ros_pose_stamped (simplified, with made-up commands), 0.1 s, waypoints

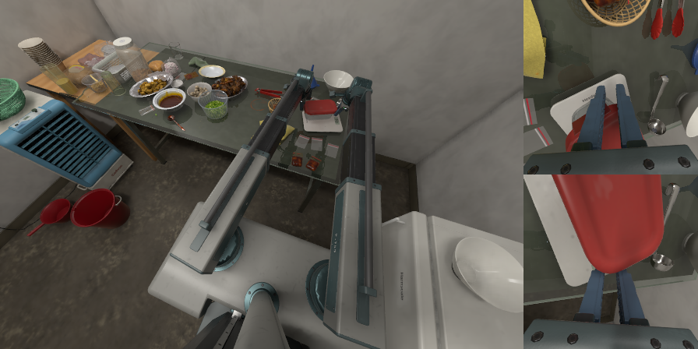R 880 -92 98, 40 12 -91, 91 3 41, 15. L 858 96 98, 41 -4 -91, 91 12 41, 15. Camera 25 23 759, 46 17 -87, 35 -94 0
right_pose: {position: {x: 0.8797, y: -0.0923, z: 0.0984}, orientation: {x: 0.670, y: 0.710, z: 0.188, w: 0.107}}
right_gripper: {position: 0.0149}
left_pose: {position: {x: 0.8581, y: 0.0962, z: 0.0976}, orientation: {x: 0.652, y: 0.728, z: 0.126, w: 0.171}}
left_gripper: {position: 0.0147}

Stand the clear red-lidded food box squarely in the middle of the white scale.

right_pose: {position: {x: 0.8862, y: -0.1154, z: 0.0986}, orientation: {x: 0.698, y: 0.681, z: 0.186, w: 0.117}}
right_gripper: {position: 0.0143}
left_pose: {position: {x: 0.8839, y: 0.0490, z: 0.0993}, orientation: {x: 0.684, y: 0.696, z: 0.110, w: 0.187}}
left_gripper: {position: 0.0143}
